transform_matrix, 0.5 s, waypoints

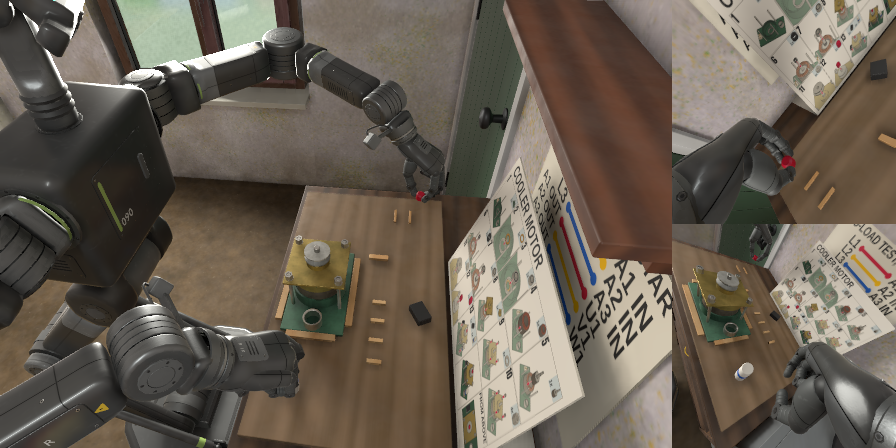R 394 -274 164, -1 0 -100, 81 58 -1, 9, tips 17 30 106, 18 65 108, 6 43 74, -10 40 66, -21 39 59. L 604 232 99, 1 0 -100, -94 34 -1, 11, tips 15 -33 124, 24 -59 126, 5 -58 125, -10 -42 56, -22 -42 51. Base. Camera 546 -530 744, -13 70 -70, 99 15 -3
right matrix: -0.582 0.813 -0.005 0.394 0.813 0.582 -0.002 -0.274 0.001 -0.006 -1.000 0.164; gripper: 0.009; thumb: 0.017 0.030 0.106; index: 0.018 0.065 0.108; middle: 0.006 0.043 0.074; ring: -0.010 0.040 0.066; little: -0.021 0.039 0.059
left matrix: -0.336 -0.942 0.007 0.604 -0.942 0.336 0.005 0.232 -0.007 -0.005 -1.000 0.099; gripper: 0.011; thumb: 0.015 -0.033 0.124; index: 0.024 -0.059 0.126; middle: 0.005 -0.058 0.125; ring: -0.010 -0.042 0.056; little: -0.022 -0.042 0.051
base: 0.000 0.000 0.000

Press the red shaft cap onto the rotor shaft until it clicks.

right matrix: -0.582 0.813 -0.005 0.394 0.813 0.582 -0.002 -0.274 0.002 -0.005 -1.000 0.164; ring: -0.010 0.040 0.065
left matrix: -0.337 -0.942 -0.003 0.478 -0.942 0.337 0.001 0.086 0.000 0.003 -1.000 0.160; gripper: 0.000; thumb: 0.017 -0.052 0.117; index: 0.021 -0.048 0.121; middle: 0.005 -0.049 0.121; ring: -0.010 -0.043 0.056; little: -0.021 -0.042 0.051
